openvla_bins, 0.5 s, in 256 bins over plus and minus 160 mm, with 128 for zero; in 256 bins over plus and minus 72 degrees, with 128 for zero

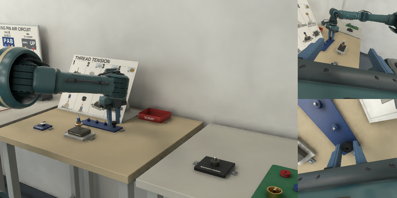R -154 101 1546, 1 96 27, 80 -17 57, 28. L -598 -110 1541, 93 16 -33, -36 21 -91, 110. Base. Camera 574, -1 -96 -29

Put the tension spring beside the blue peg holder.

128 118 125 129 128 128 84 128 128 128 128 128 128 255 128 128 128
